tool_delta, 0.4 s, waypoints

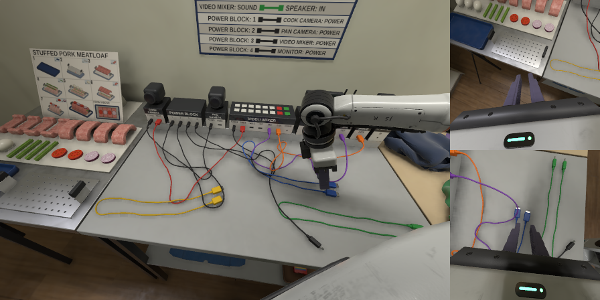R 295 444 315, 39 92 -7, -17 0 -98, 27. L -475 338 141, -18 87 47, 93 0 36, 20. Base. Head -22 45. Camera 504, 0 71 71, 100 0 0

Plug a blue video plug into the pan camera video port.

R526506530497500508500 L500500500 B500500500 E501500
